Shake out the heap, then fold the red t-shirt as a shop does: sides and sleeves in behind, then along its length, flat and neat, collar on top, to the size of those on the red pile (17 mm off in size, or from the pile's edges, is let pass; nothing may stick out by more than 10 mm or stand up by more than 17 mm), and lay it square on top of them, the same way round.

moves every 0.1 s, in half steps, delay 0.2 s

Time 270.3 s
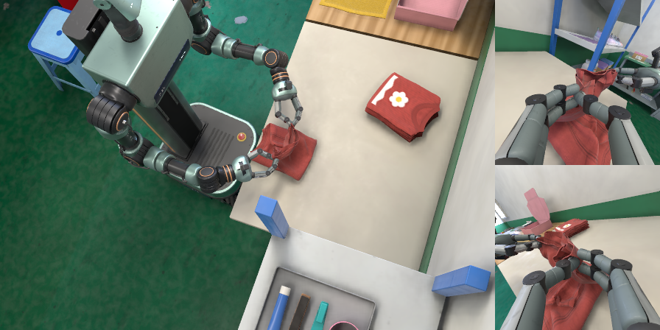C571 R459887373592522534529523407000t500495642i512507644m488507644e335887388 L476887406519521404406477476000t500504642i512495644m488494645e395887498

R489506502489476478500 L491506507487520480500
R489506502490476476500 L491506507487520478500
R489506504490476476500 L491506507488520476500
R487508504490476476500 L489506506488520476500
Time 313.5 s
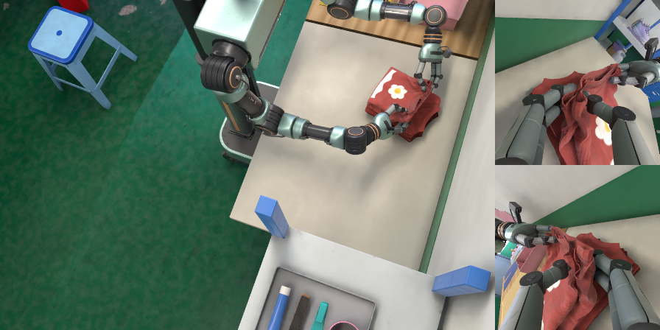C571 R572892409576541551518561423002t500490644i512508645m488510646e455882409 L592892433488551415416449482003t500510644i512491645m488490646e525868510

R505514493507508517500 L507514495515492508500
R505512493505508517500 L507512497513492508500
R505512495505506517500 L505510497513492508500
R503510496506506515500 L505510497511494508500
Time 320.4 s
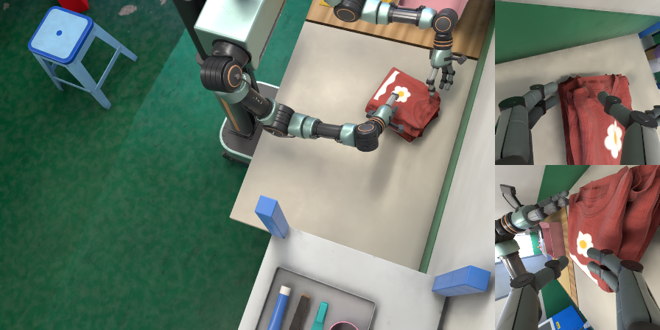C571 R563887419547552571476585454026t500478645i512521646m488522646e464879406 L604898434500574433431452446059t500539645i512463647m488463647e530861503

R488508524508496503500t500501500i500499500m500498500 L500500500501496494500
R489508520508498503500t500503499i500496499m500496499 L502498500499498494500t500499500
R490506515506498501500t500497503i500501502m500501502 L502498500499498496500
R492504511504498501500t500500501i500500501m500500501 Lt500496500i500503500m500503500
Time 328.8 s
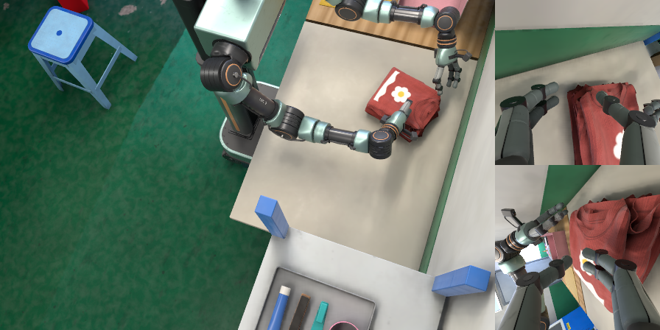C571 R575889414549549572471587461014t500484645i512515647m488515647e473873401 L610897435507574433430456444055t500537646i512464647m488464647e531859503

hold
hold
R496498499t500499500i500501500m500501500 L498496502500500502500t500498500i500502500m500502500
R494498499498500500500t500498500i500502500m500502500 L496492501499498506500t500492499i500506499m500506499
R490498496496498501500 L494484499498496510500t500498500i500501500m500501500
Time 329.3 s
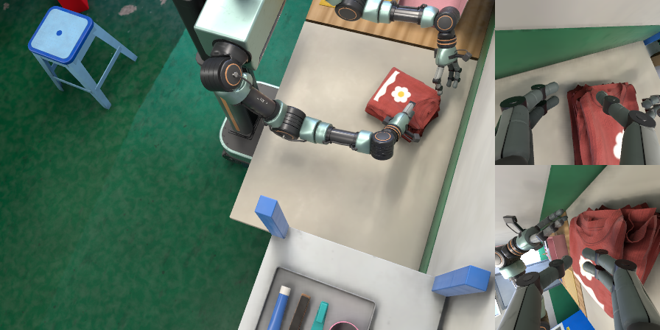C571 R576889413550550571470587460014t500484645i512515647m488515647e474872400 L610897435507574433430456444055t500537646i512464647m488464647e531860503

R487496494493498503500t500498500i500502500m500502500 L494480499499492516500t500491498i500507499m500507499
R485496490491498505500 L492478499499490520500t500498500i500503500m500503500
R483500491491498505500t500498500i500502500m500502500 L488476498498490522500t500496500i500504500m500503500
R485500492491498505500 L486480498498490524500t500489498i500509499m500509499
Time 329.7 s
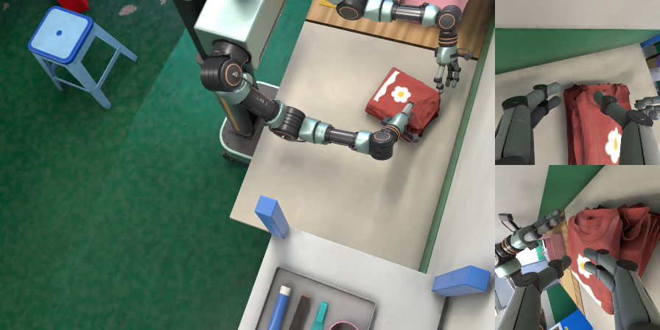C571 R575889412549552570469585458018t500482645i512517647m488517647e473872400 L609894434504574433435451442047t500532645i512468646m488468646e532858503

R485500492491498505500t500498500i500502500m500502500 L484484497496490524500t500497501i500504501m500504501
R485498492491498505500i500502500 L483490495496490522500t500498501i500504501m500504501
R485500493491498505500t500498500i500502500m500502500 L481494495498492522500t500498500i500502500m500502500
R489500494491498505500i500502500 L475498492499492520500t500488496i500510497m500509497
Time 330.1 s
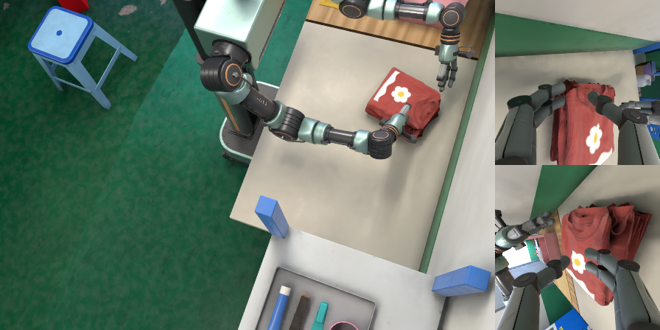C571 R572889409546558567467581452022t500480645i512519647m488519647e473873399 L607891434496573432449440438030t500523644i512475646m488475646e534856502

R491502494491498505500t500498500i500502500m500502500 L469500489497492520500t500499500i500502500m500502500
R493500495491498505500 L466502486497492518500t500496499i500505499m500504499
R492500497491498505500t500498500i500502500m500502500 L465500488499492518500t500502502i500500501m500500501
R494502499491498503500 L467500489499492520500t500499502i500503501m500503501
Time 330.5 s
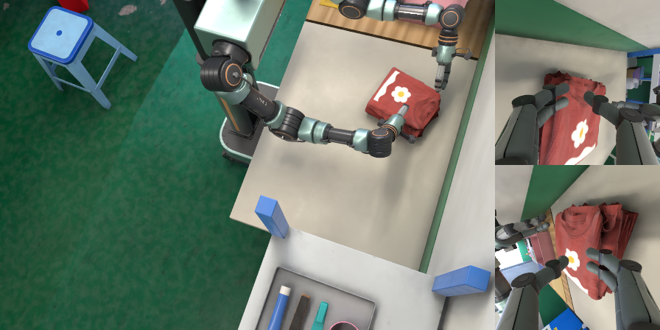C571 R570890408543564564465577446026t500478645i512521647m488521647e473873399 L602890432490571430463432436020t500517643i512481645m488480645e534856502

R496502499493498503500 L471502489497492520500t500499502i500503501
R496504499 L481502493497492516500t500497501i500504501m500503501
R498504500 L488504496500494514500t500498500i500502500m500501500
R498508500 L494506499t500491497i500506498m500507498
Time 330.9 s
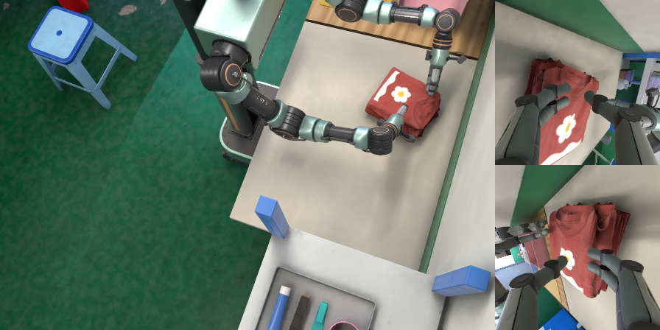C571 R569891407540569560463572441029t500476645i512523647m488523647e474872400 L595891429484568429477427435020t500518646i512482647m488481646e531859501

R498508498 L498508502t500499500i500501500m500503500
R498510500 L498510502
R498510500 L498514502m500499501
R498512500 L498518502i500499500
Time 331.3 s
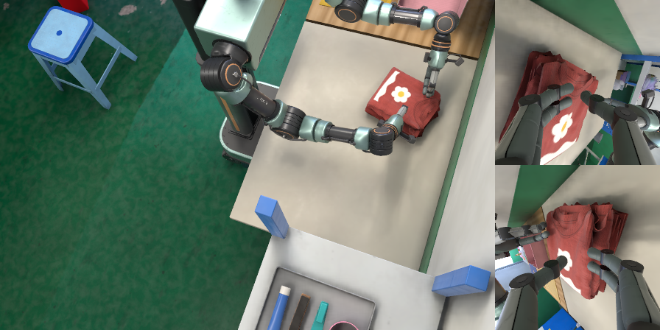C571 R569893407540569560463572441029t500476645i512523647m488523647e474872400 L594893429482567428484426435009t500513644i512487646m488486646e531859501

R498512500 L498522502t500501500
R498512500 L498520500
R500510500 L496518499
R500506502 L498510500
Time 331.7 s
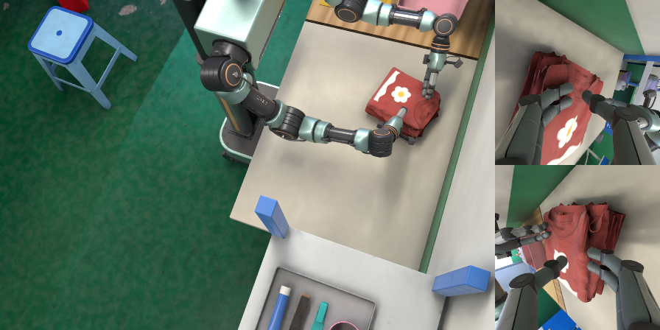C571 R569895407540569560463572441029t500476645i512523647m488523647e473872400 L594897429482567428484426435013t500515646i512485647m488485647e531859501

R500504502 L498508502
hold
hold
R500502498 Li500498501
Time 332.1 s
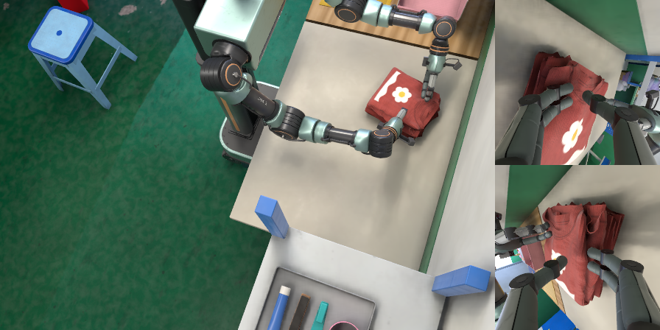C571 R569897407540569560463572441029t500476645i512523647m488523647e473873400 L594900429482567428484426435013t500516645i512486646m488486646e531859501

R503504496
R505502495 Lm500497501
R507502495 Li500497501
R509502493
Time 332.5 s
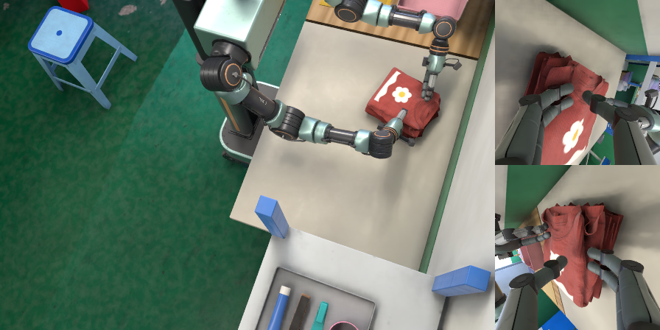C571 R569898406540569560463572441029t500476645i512523647m488523647e473872400 L594900429482567428484426435012t500516645i512486646m488487646e531859501

R511502492
R514500490 Lm500497501
R516500488 Li500497501m500496501
R518500487
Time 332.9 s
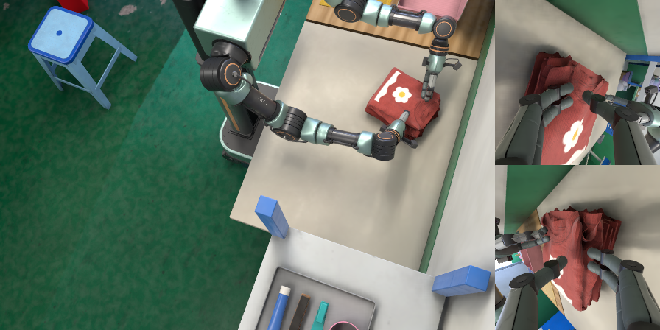C571 R571899405539569560463572441029t500476645i512523647m488523647e475871399 L594900429482567428484426435013t500516645i512486646m488486646e531859501

R518500487 Li500496501
R521498485
R518498487
R514498488
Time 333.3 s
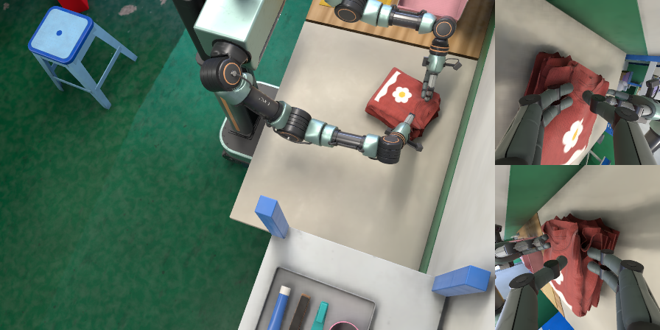C571 R575900402539569560463572441029t500476645i512523647m488523647e479867396 L594900429482567428484426435013t500516645i512486647m488486647e531859501

R510498489 Lm500496500
R507492493
R505486495
R505480497 Lm500496501
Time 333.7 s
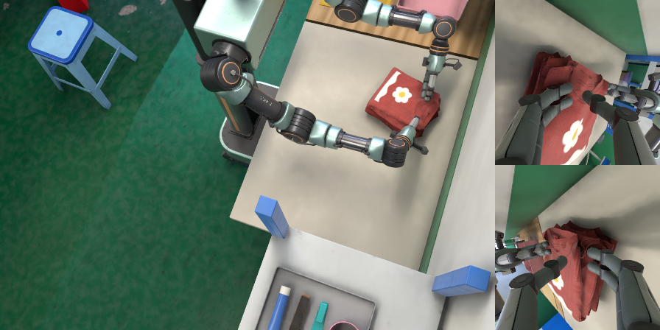C571 R579900399539569560463572441029t500476645i512523647m488523647e482864394 L594900429482567428484426435014t500516645i512485647m488485647e531859501

R503478496 Li500497500
R500476498
R498476500
R495478503 Lm500496502
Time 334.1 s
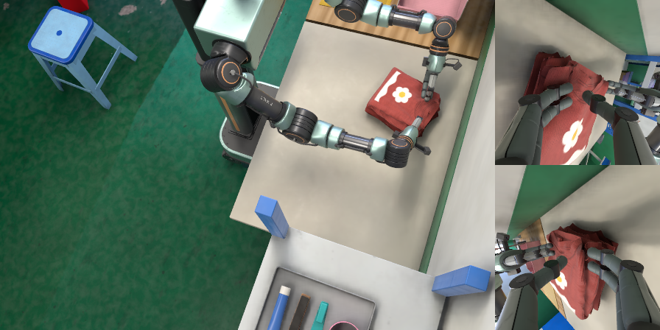C571 R580896398540569560463572441029t500476645i512523647m488523647e483862393 L594900429482567428484426435014t500516645i512485647m488485646e531859501

R495480503 Li500497501
R493480505
R493482505 Lm500497501
R495488503
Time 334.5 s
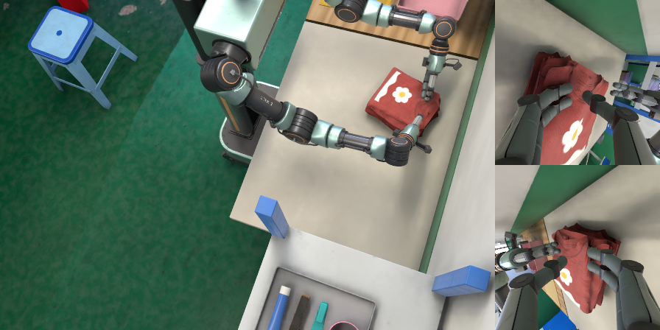C571 R580892398540569560463572441029t500476645i512523647m488523647e483862393 L594900429482567428484426435014t500516645i512485646m488485647e531859501

R495492503
hold
hold
hold
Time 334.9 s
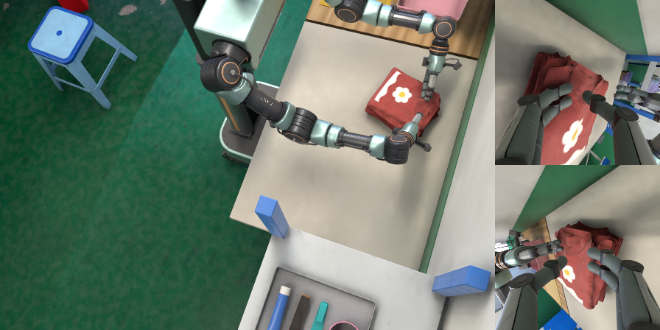C571 R579889399540569560463572441029t500476645i512523647m488523647e483863393 L594900429482567428484426435014t500516645i512485646m488485647e531859501

Li500498501
Rt500501500i500499500m500499500
R500498502t500503499i500497499m500497499
R501498504500502498500t500501500i500498500m500498500 Li500498501m500498501
R504500511505504497500t500503499i500497499m500497499
R506502515507504497500t500500501i500499500m500499500
R507502519509504495500t500503499i500497499m500497499
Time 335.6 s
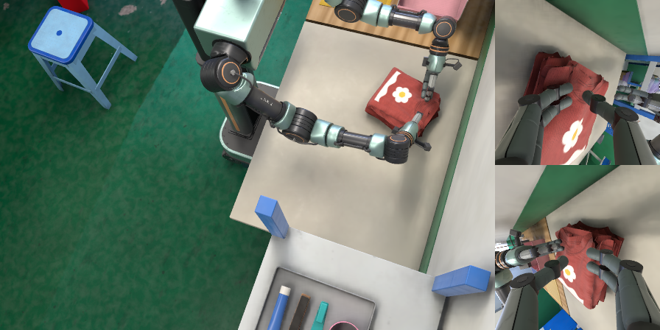C571 R579889399540569560463572441026t500478645i512521646m488521646e483863393 L594900429482567428484426435014t500516645i512485647m488485647e531859501

R508504524511506494500t500500501i500500501m500500501 Lm500497500
R510504524511506494500t500503499i500498500m500499500
R510502524511506494500t500510497i500493498m500493498
R509502522509506495500t500501500i500499500m500499500 Li500497501
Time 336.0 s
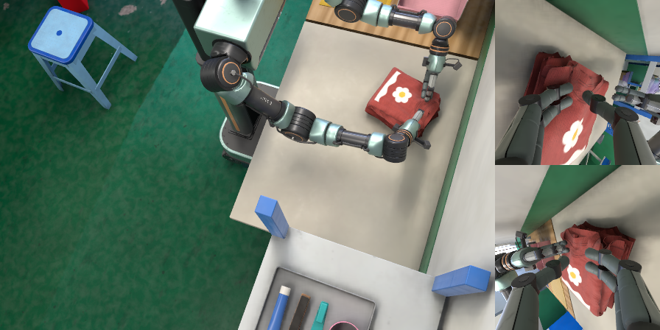C571 R581890403545564563464577447022t500480645i512519646m488519646e482865395 L594900429482567428484426435014t500516645i512485647m488485647e531859501

R507502519509506495500t500505499i500495499m500495499
R506500515507504495500t500497502i500501501m500502501
R502502511t500502500i500498500m500499500
R501506504t500510497i500492498m500492498
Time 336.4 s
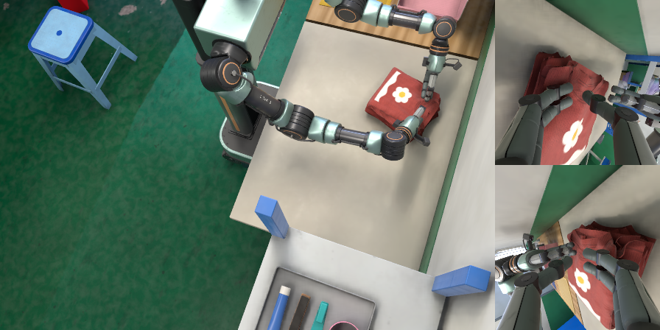C571 R584890408550558565465582454015t500484644i512516646m488516646e481866398 L594900429482567428484426435014t500516645i512485647m488485646e531859501

R500510502t500499500i500501500m500501500
R498514500t500505498i500496499m500496499
R496518499t500495503i500504502m500503502
R496520497 Lm500496501
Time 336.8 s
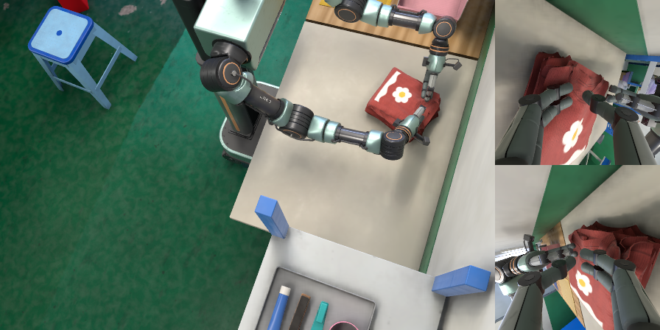C571 R584892409551556566466583456005t500489643i512511645m488512645e480867399 L594900429482567428484426435014t500516645i512485647m488485646e531859501

R496518497
R495516495
R495516495t500499500
R495512495
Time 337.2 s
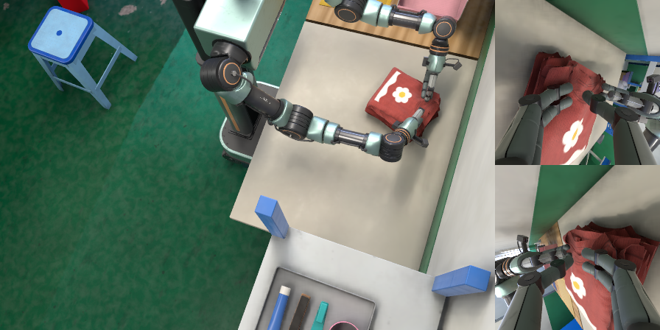C571 R584896408551556566466583456012t500485646i512514647m488515647e480867398 L594900429482567428484426435014t500516645i512485647m488485646e531859501

R494508497 Li500498500
R494508497 Lm500496502
R496506497
Ri500504501m500503501
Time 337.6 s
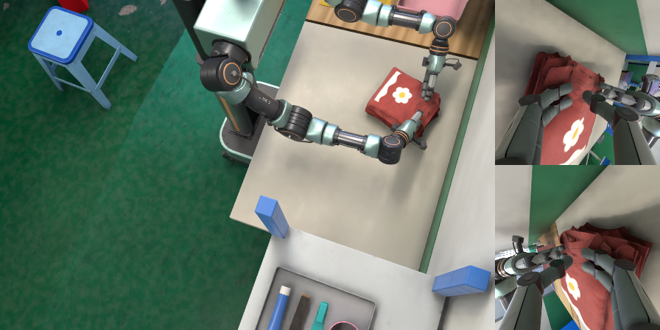C571 R583899408551556566466583456012t500484646i512513646m488514646e479868398 L594900429482567428483426435014t500516645i512485647m488485646e531859501

Rm500504501 Li500497501m500497501
R496496499i500506501 L498496502
R496488499m500505501 L498490502
R496480501i500506501m500505501 L496482501
R493474503 L493474503m500498500
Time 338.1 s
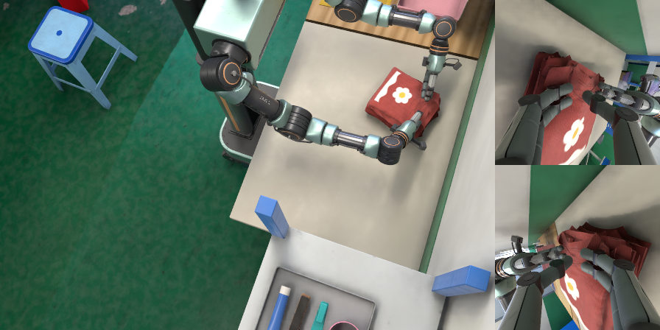C571 R583899407551556565466583456011t500484646i512512646m488513646e479868398 L594899429482567428484426435014t500516645i512485647m488485647e531859501

R486470510502498498500i500503501m500501500 L489470508i500500499m500500499
R479472515i500499500m500499500 L482472513i500502499m500502499
R472480522502496498500i500498500m500498500 L477478517
R470486525502496498500 L472488520
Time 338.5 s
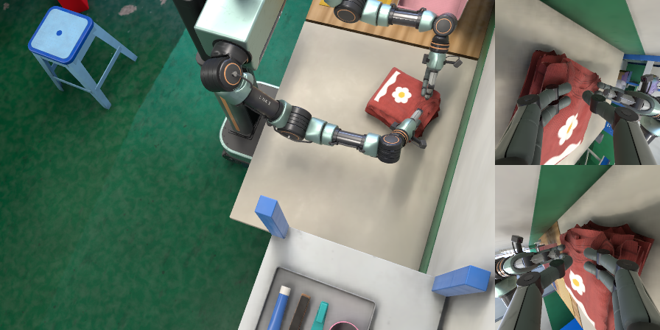C571 R582894408551555566466583456016t500484646i512518647m488517647e478869398 L593895429482567428484426435016t500516645i512483647m488483647e530861502

R467496527502496498500i500498500 L472496522
R466500525502496498500 L472502522
R470506521502496498500 L477508518
R479512517502496498500 L482514513
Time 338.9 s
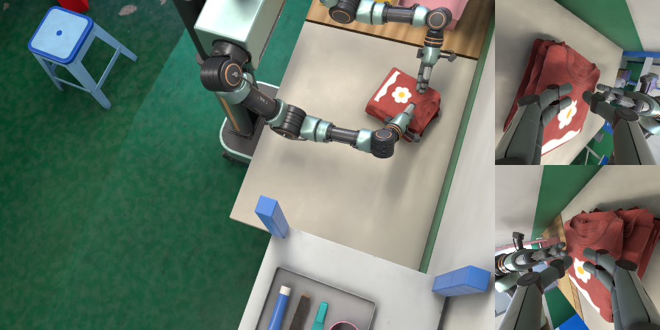C571 R576892413550554568468584457014t500484646i512516647m488515647e473873402 L588892433482567428484426435014t500516645i512485646m488484647e525866505

R488520510 L489518506
R495520503 L496520501
R498520502 L498520500
R498518500 L498518500
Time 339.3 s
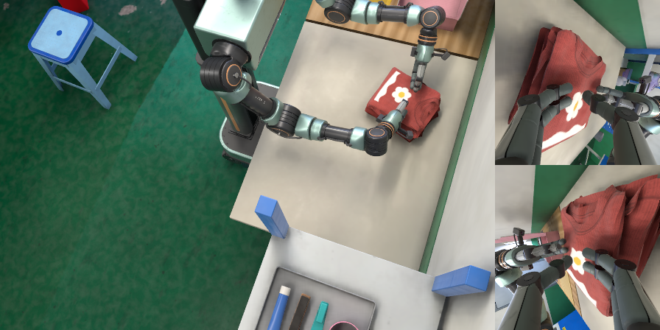C571 R572894416549553570470585457014t500484646i512515647m488515647e470875404 L585895436482567428484426435014t500516645i512485646m488484647e522869507

R498514500 L498512502
R498510500 L498508502
Rm500501500 L498506502
Ri500501500 L498504500i500499501
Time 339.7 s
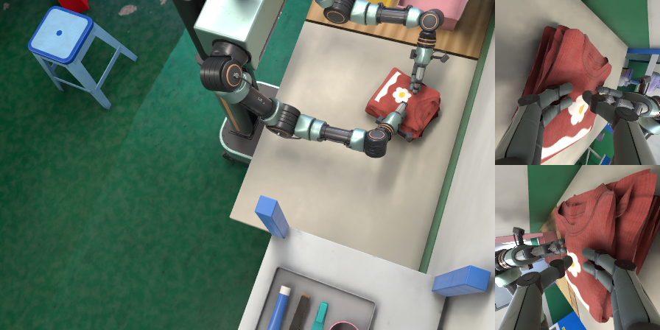C571 R572898416549553570470585457013t500484646i512515647m488514647e469876404 L585899436482567428484426435013t500516645i512485646m488486646e522870508

R498496500i500502500 L498498500
R498490502m500503500 L498490500m500497501
R498480502i500503500m500504500 L498480500i500498501
R496474501 L496474501m500497501
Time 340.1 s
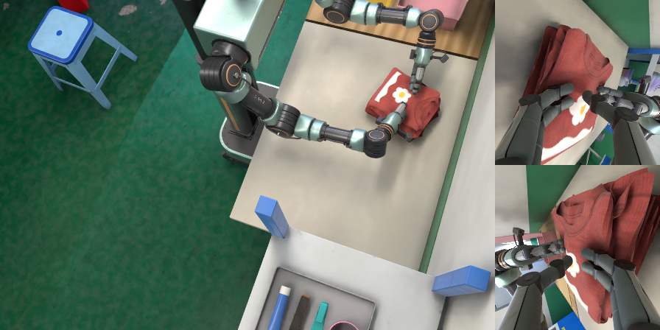C571 R571899416548553570470585457012t500484646i512513646m488513646e469876404 L585899436482567428483426435012t500516645i512486646m488487646e522870508

R493470505i500501500 L491470505i500499500
R487472508m500499500 L486472510m500499500
R484476512i500499500 L484476512m500501500
R482482513 L482484513
